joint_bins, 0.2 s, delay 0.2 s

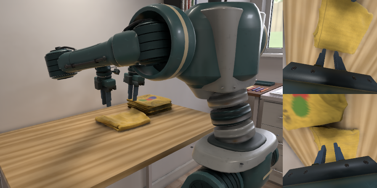R joints 67 22 -68 85 -113 93 145, 516 -73 906, 6 10 -99, -100 -2 -7, 26. L joints 78 25 -85 85 78 -83 -30, 519 78 908, 8 -7 -99, -100 0 -8, 27. Torso joints 404. Base. Camera -342 607 1186, 74 -64 -23, -66 -75 -2

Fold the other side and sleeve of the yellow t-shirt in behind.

133 115 128 92 131 123 107 60 128 115 130 94 131 128 107 62 128 128 128 128
